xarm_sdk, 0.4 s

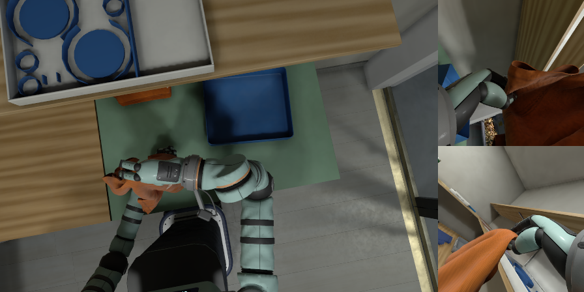R 408 -33 671, 23 73 -64, 19 61 77, 0, tips 15 40 102, 19 51 106, 3 43 103. L 457 -63 289, -17 -69 71, -97 24 0, 0, tips 13 -41 100, 19 -48 105, 4 -48 103. Base. Camera 362 -199 1244, 11 -2 -99, -17 -98 0
right.set_servo_cartesian([408.0, -32.9, 670.5, 130.0, 0.1, 162.4])
right.set_gripper_position(0)
right.move_thumb(14.8, 39.6, 101.9)
right.move_index(19.0, 51.4, 106.1)
right.move_middle(3.0, 43.3, 103.0)
left.set_servo_cartesian([456.5, -63.0, 289.3, -0.1, -45.0, 76.4])
left.set_gripper_position(0)
left.move_thumb(13.1, -41.2, 100.5)
left.move_index(19.2, -48.4, 104.6)
left.move_middle(3.9, -47.6, 102.8)
base.move(0.0, 0.0, 0.0)

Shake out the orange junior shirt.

right.set_servo_cartesian([408.3, -35.4, 671.1, 130.0, 0.1, 162.4])
right.move_thumb(17.2, 66.0, 85.0)
right.move_index(16.0, 25.3, 93.1)
right.move_middle(3.9, 36.7, 99.0)
left.set_servo_cartesian([456.9, -62.5, 289.7, 0.1, -45.6, 76.3])
left.move_thumb(17.0, -65.0, 85.6)
left.move_index(16.5, -25.3, 93.8)
left.move_middle(3.8, -39.6, 99.7)
base.move(0.0, 0.1, 0.0)
